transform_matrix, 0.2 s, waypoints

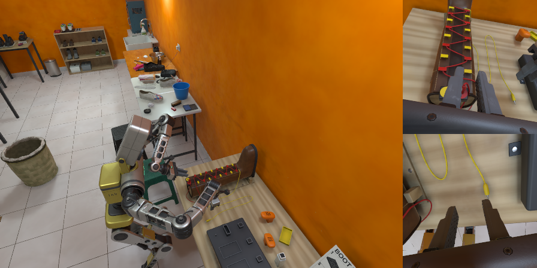R 464 -193 130, -6 13 -99, 15 -98 -13, 36. L 355 -11 244, 87 -1 -50, -1 -100 0, 19. Base. Camera 240 -953 1286, 18 77 -61, 97 -24 -1
right matrix: 0.987 0.148 -0.062 0.464 0.155 -0.980 0.125 -0.193 -0.042 -0.133 -0.990 0.130; gripper: 0.036
left matrix: 0.499 -0.014 0.866 0.355 -0.009 -1.000 -0.011 -0.011 0.866 -0.003 -0.499 0.244; gripper: 0.019
base: 0.000 0.000 0.000

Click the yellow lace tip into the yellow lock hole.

right matrix: 0.968 0.180 -0.175 0.473 0.188 -0.982 0.032 -0.200 -0.166 -0.064 -0.984 0.111
left matrix: 0.544 0.033 0.839 0.377 0.020 -0.999 0.026 -0.003 0.839 0.003 -0.544 0.264
